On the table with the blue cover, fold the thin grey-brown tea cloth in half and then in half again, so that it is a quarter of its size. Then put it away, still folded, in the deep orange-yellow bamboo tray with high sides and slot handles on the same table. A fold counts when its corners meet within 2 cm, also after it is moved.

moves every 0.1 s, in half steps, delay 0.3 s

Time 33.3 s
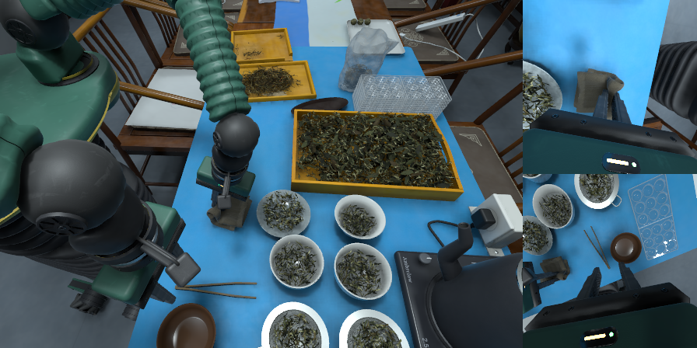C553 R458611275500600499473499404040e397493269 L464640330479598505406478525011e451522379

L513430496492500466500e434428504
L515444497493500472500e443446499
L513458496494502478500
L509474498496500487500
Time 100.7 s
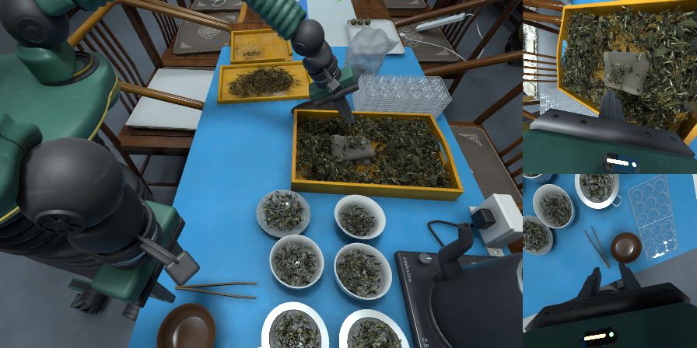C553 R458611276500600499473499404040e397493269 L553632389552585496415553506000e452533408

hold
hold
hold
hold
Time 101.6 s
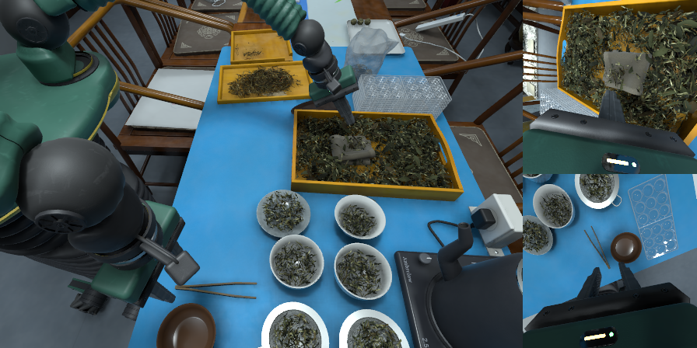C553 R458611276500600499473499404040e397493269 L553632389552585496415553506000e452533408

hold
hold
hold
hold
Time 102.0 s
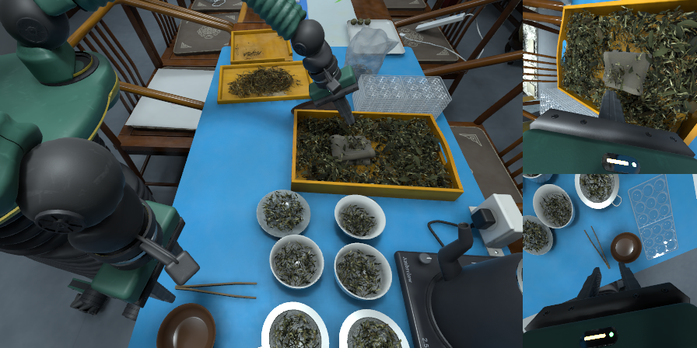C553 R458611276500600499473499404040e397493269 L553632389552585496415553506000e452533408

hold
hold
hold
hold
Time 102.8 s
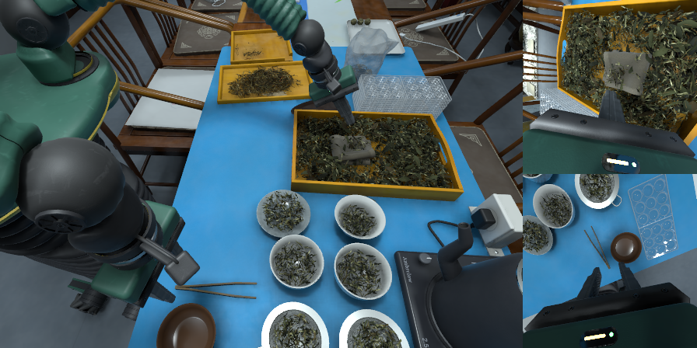C553 R458611276500600499473499404040e397493269 L553632389552585496415553506000e452533408

L565522478500500490500
L565530480500500490500
L554538484500500492500
L534540492501498494500
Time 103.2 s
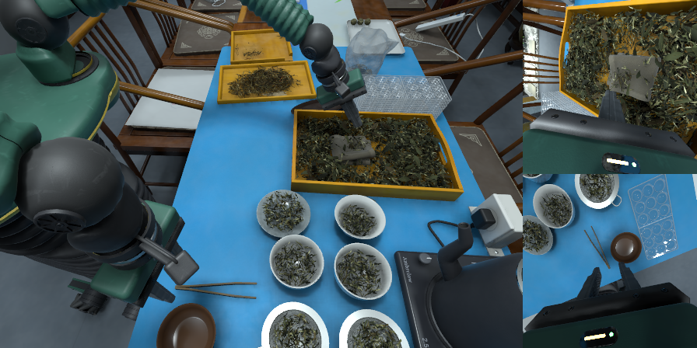C553 R458611276500600499473499404040e397493269 L562635386554584495416554506000e457545404

L517538497
L504526499
L496518499
L494512499500500500500
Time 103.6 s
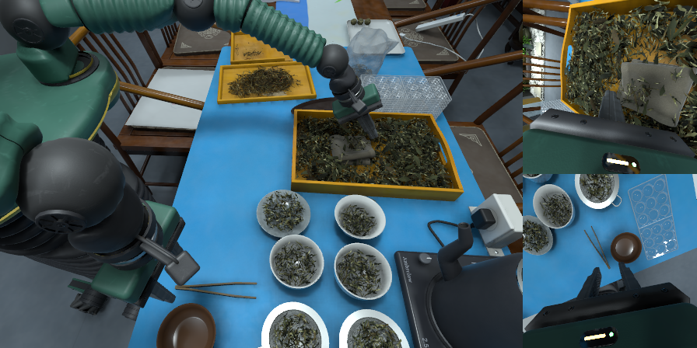C553 R458611276500600499473499404040e397493269 L572644384557582496418558505000e459563395

L492512500500500502500
L489506502499500504500
L489500504501500504500
L487498504501500504500
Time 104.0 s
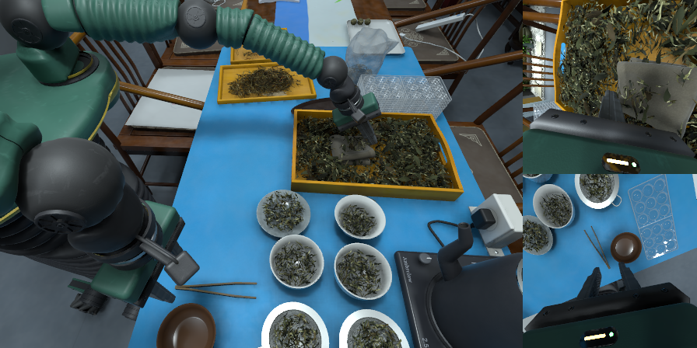C553 R458611276500600499473499404040e397493269 L572648384557582496418558505000e459567393

L487496504501500504500
hold
L494496501500500502500
hold
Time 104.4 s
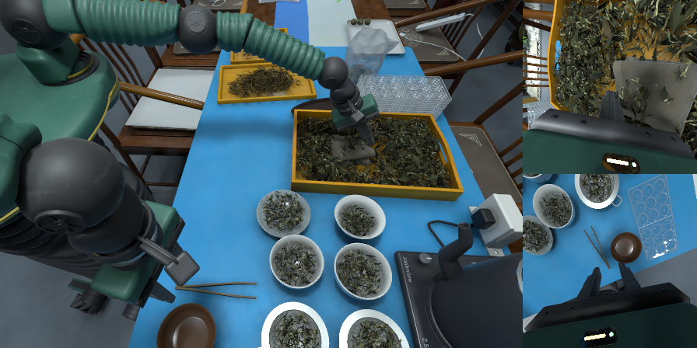C553 R458611276500600499473499404040e397493269 L571649384555583496417555506000e459567393

hold
L494490499
L496482499
L498466500500500498500
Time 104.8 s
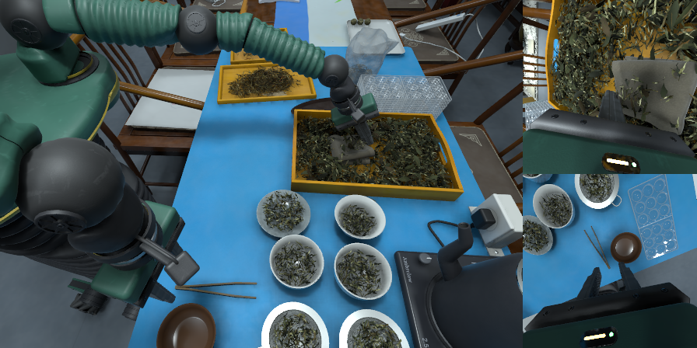C553 R458611276500600499473499404040e397493269 L570649385554584496416554506000e459568392

L494454499501500496500
L479438504
L460432509
L438436515499500504500
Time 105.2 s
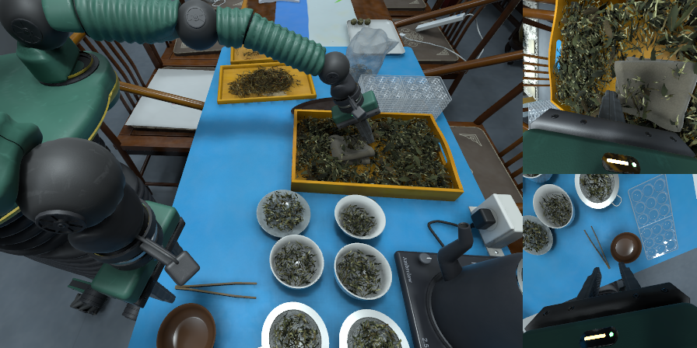C553 R458611276500600499473499404040e397493269 L571645385555584496416555506000e459561396

L424446516498500508500e469404547
L424462514
L435476508
L459488502
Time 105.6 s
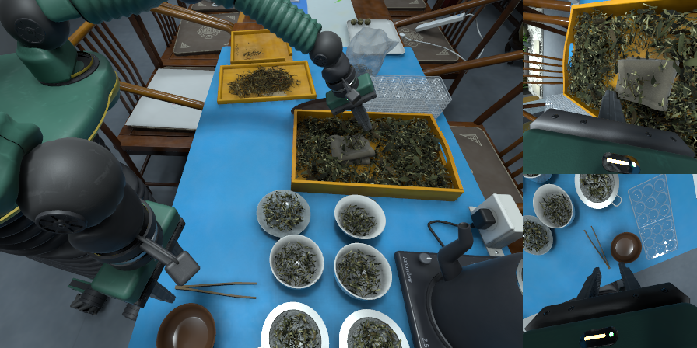C553 R458611276500600499473499404040e397493269 L561633387554584496416555505000e455538406

hold
hold
hold
hold
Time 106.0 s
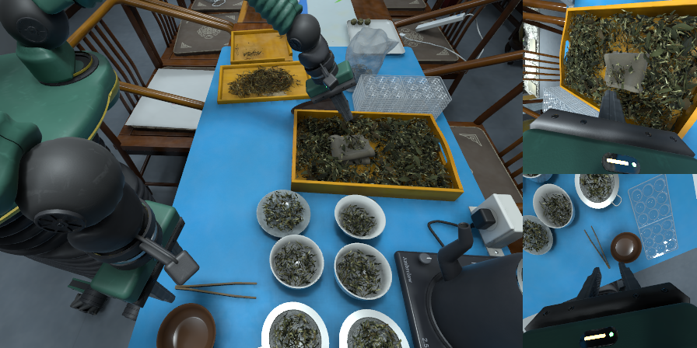C553 R458611276500600499473499404040e397493269 L551629389553585496416553505000e451528409

hold
L498494498
hold
L498496498
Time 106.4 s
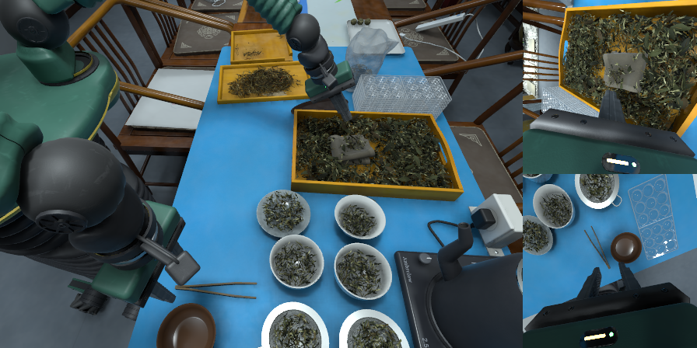C553 R458611276500600499473499404040e397493269 L551629389553585496415553505000e451528409

hold
hold
hold
hold
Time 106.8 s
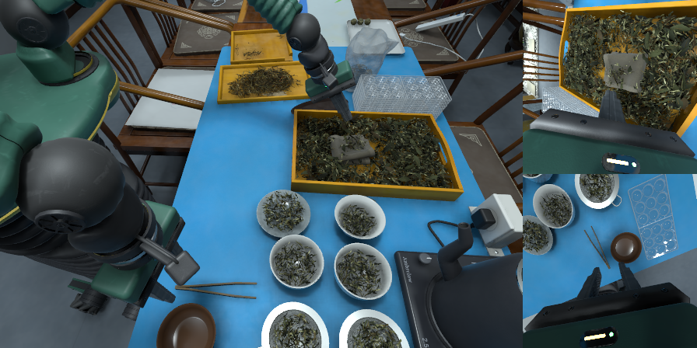C553 R458611276500600499473499404040e397493269 L551629389553585496415553505000e451529409

hold
hold
hold
hold
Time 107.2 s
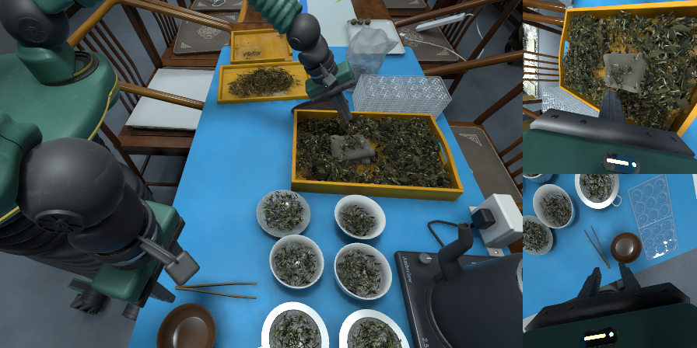C553 R458611276500600499473499404040e397493269 L551629389553585496415553505000e451529409

hold
hold
hold
hold
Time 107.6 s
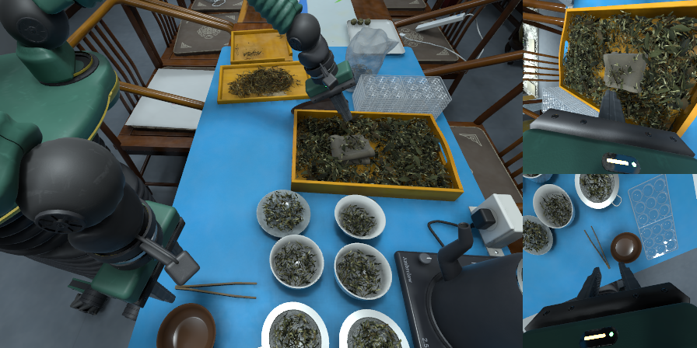C553 R458611276500600499473499404040e397493269 L551629389553585496415553505000e451529409

hold
hold
hold
hold
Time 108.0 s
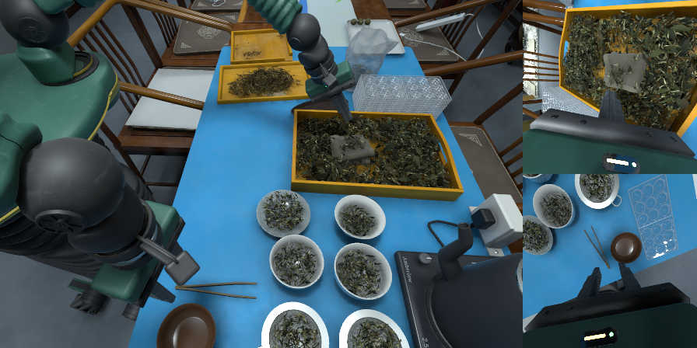C553 R458611276500600499473499404040e397493269 L551629389553585496415553505000e451529409

hold
hold
hold
hold
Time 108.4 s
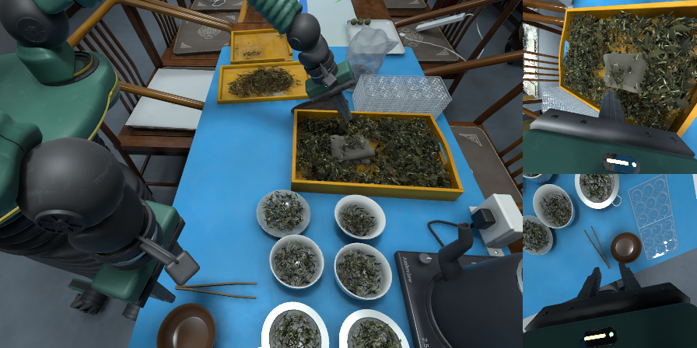C553 R458611276500600499473499404040e397493269 L551629389553585496415553505000e451529409

hold
hold
hold
hold
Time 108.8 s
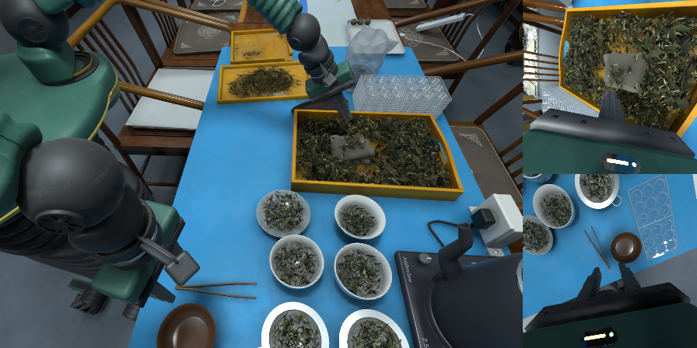C553 R458611276500600499473499404040e397493269 L551629389553585496415553505000e451529409

hold
hold
hold
hold
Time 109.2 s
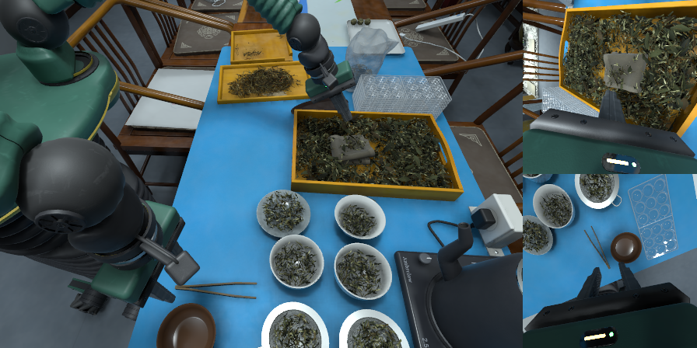C553 R458611276500600499473499404040e397493269 L551629389553585496415553505000e451529409

hold
hold
hold
hold
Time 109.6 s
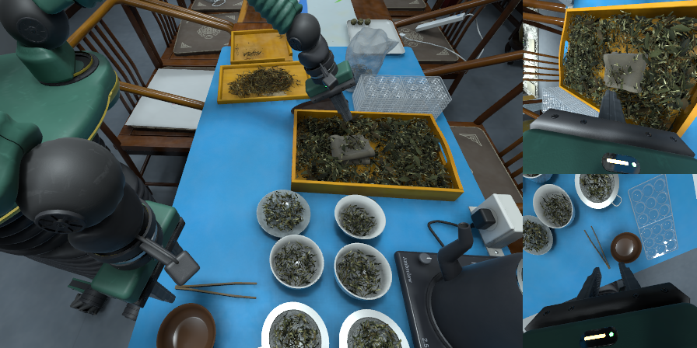C553 R458611276500600499473499404040e397493269 L551629389553585496415553505000e451529409

hold
hold
hold
hold
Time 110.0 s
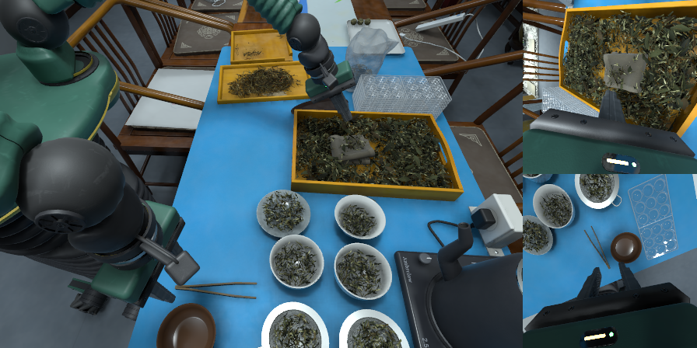C553 R458611276500600499473499404040e397493269 L551629389553585496415553505000e451529409

hold
hold
hold
hold
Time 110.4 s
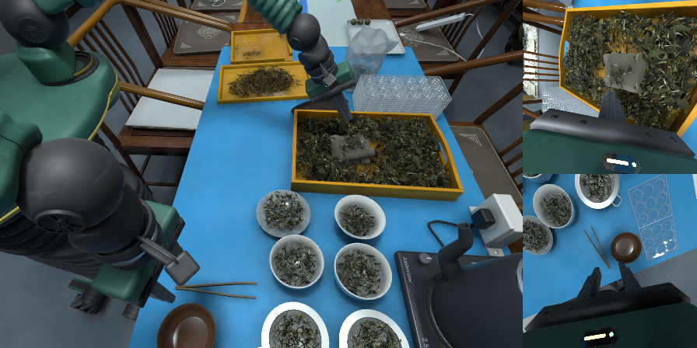C553 R458611276500600499473499404040e397493269 L551629389553585496415553505000e451529409

hold
hold
hold
hold
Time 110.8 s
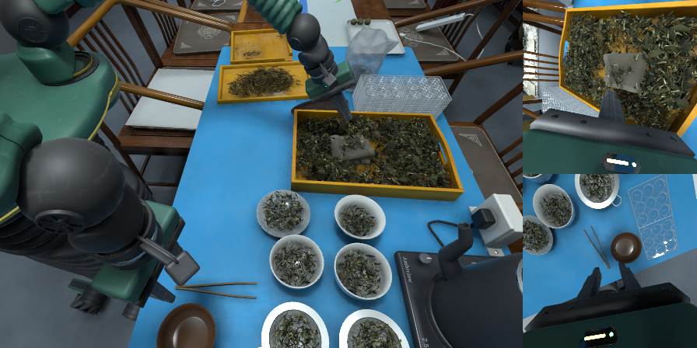C553 R458611276500600499473499404040e397493269 L551629389553585496415553505000e451529409

hold
hold
hold
hold
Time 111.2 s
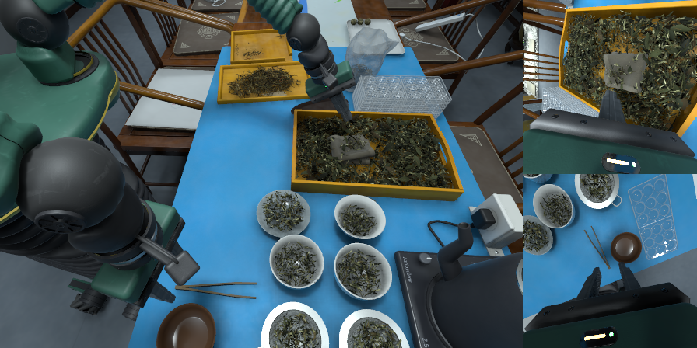C553 R458611276500600499473499404040e397493269 L551629389553585496415553505000e451529409

hold
hold
hold
hold
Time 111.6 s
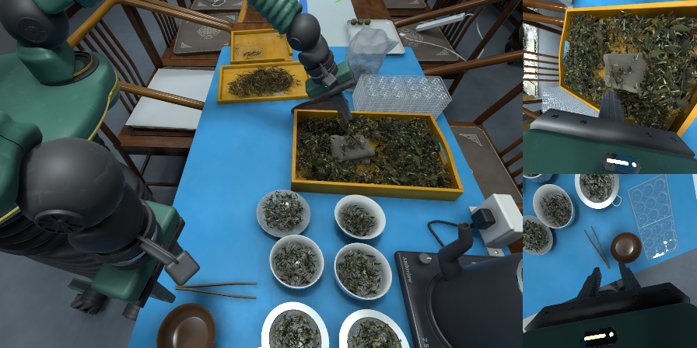C553 R458611276500600499473499404040e397493269 L551629389553585496415553505000e451529409

hold
hold
hold
hold
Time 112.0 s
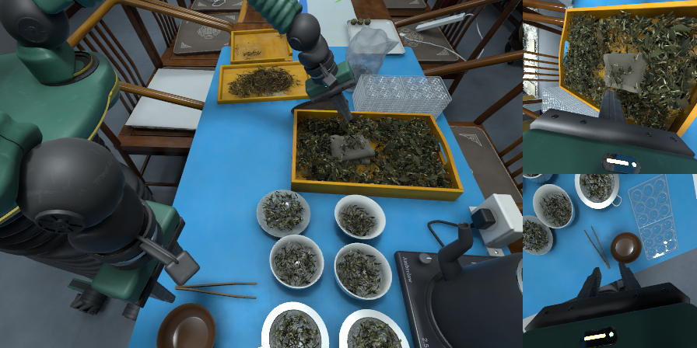C553 R458611276500600499473499404040e397493269 L551629389553585496415553505000e451529409

hold
hold
hold
hold
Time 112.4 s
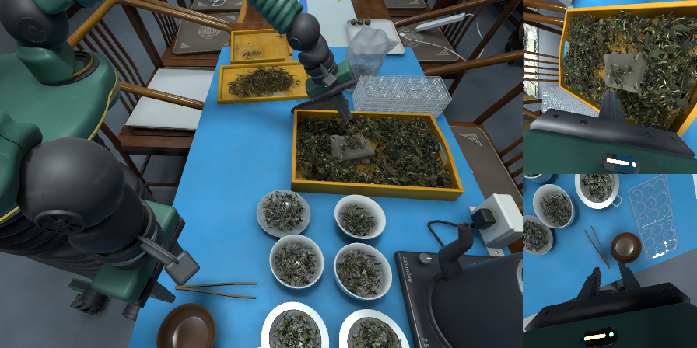C553 R458611276500600499473499404040e397493269 L551629389553585496415553505000e451529409

hold
hold
hold
hold
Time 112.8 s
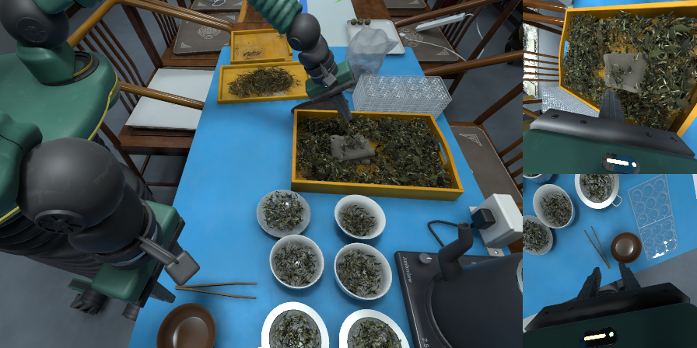C553 R458611276500600499473499404040e397493269 L551629389553585496415553505000e451529409

hold
hold
hold
hold
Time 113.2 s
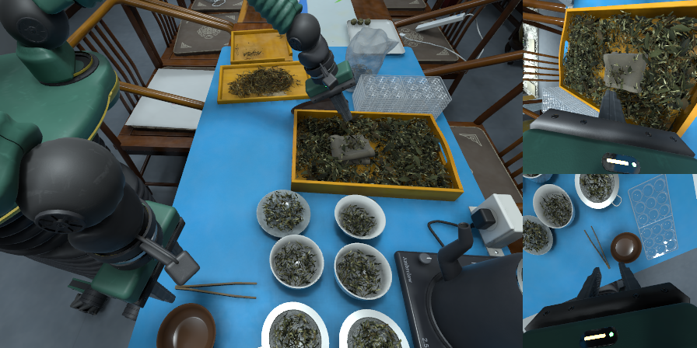C553 R458611276500600499473499404040e397493269 L551629389553585496415553505000e451529409

hold
hold
hold
hold
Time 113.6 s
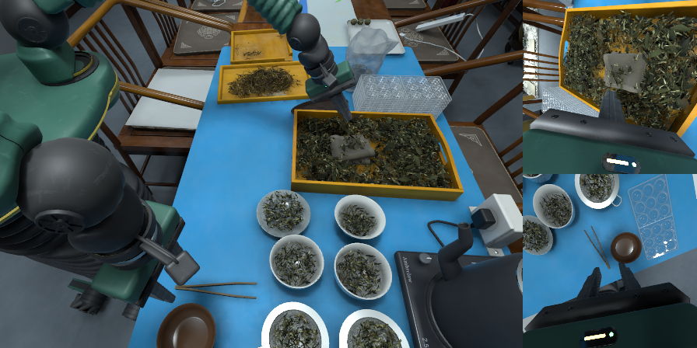C553 R458611276500600499473499404040e397493269 L551629389553585496415553505000e451529409

hold
hold
hold
hold
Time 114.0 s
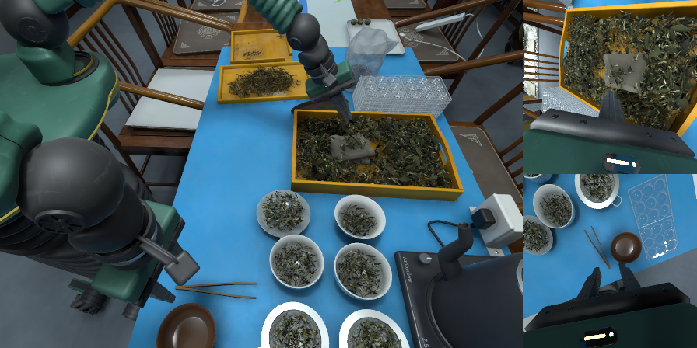C553 R458611276500600499473499404040e397493269 L551629389553585496415553505000e451529409

hold
hold
hold
hold
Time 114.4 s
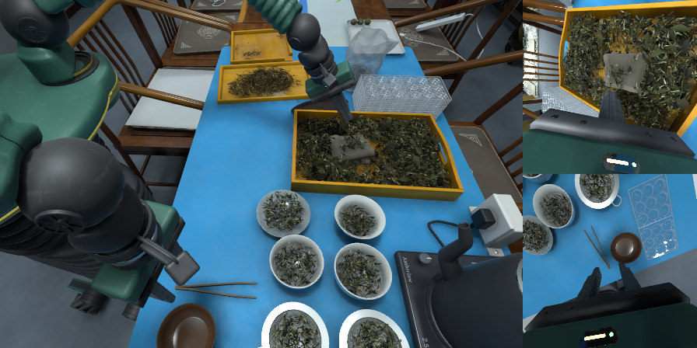C553 R458611276500600499473499404040e397493269 L551629389553585496415553505000e451529409

hold
hold
hold
hold
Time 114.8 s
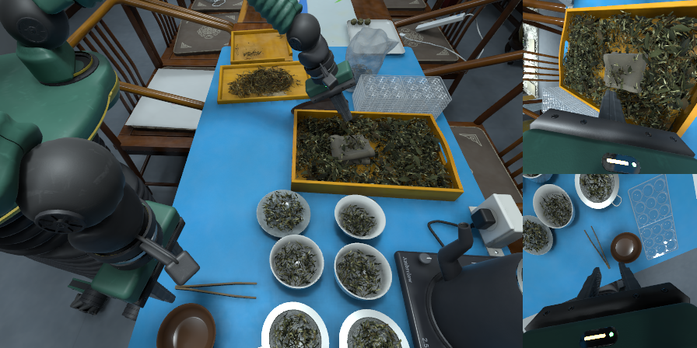C553 R458611276500600499473499404040e397493269 L551629389553585496415553505000e451529409

hold
hold
hold
hold
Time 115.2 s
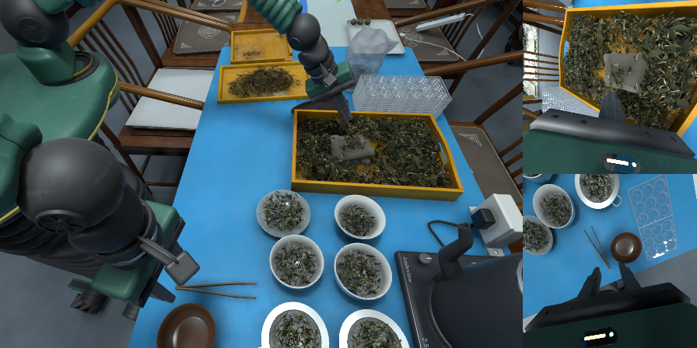C553 R458611276500600499473499404040e397493269 L551629389553585496415553505000e451529409

hold
hold
hold
hold
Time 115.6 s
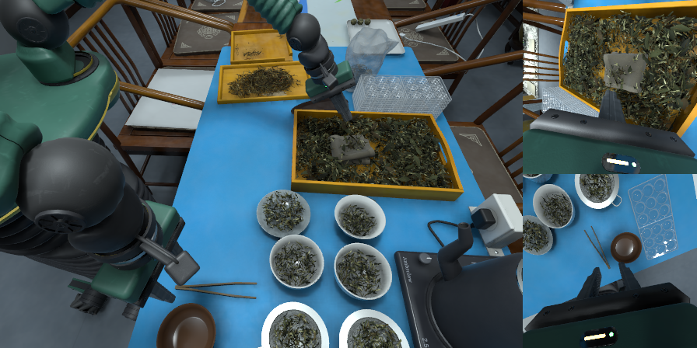C553 R458611276500600499473499404040e397493269 L551629389553585496415553505000e451529409

hold
hold
L514502480
L534508462502500502500
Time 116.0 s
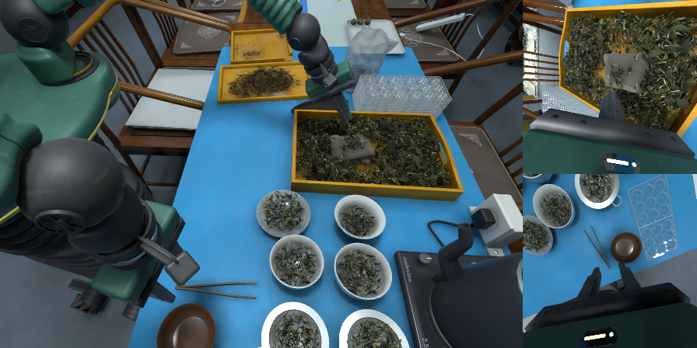C553 R458611276500600499473499404040e397493269 L551629389553585496415553505000e451529409

L554524439
L565534429
L551536438500500500500
L528530463
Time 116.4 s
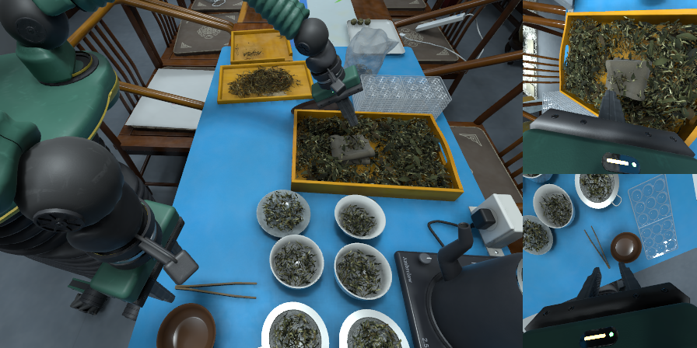C553 R458611276500600499473499404040e397493269 L558631382551586496414552506000e455537403

L510520481
L500514490
L497512493
L498510491
